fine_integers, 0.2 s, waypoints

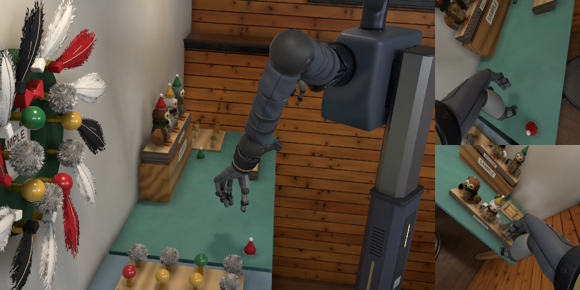R 441 -218 207, 0 0 -100, 71 71 0, 14, tips 14 26 125, 15 68 125, 6 43 74, -10 41 66, -21 39 59. L 169 423 93, -17 3 -98, -97 16 18, 47, tips 15 -16 124, 24 -78 125, 7 -78 125, -10 -40 66, -22 -39 60. Base. Camera -635 1416 775, 62 -69 -37, -73 -68 5
44068,-21821,20718,12018,29006,45,1420,1441,2627,12467,1500,6785,12544,628,4309,7375,-994,4051,6557,-2109,3917,5930,16916,42332,9267,19588,-22984,-2050,4713,1534,-1585,12397,2359,-7795,12543,662,-7801,12491,-1009,-4041,6567,-2156,-3899,5955,0,0,0

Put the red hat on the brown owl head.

44050,-21873,20741,12018,28997,44,1438,1454,2698,12472,1478,6818,12533,637,4314,7316,-998,4051,6569,-2110,3923,5876,13193,43944,7742,20110,-23183,-1248,4705,1540,-1579,12398,2355,-7758,12472,659,-7804,12488,-1017,-4022,6607,-2101,-3905,5902,3,2,0
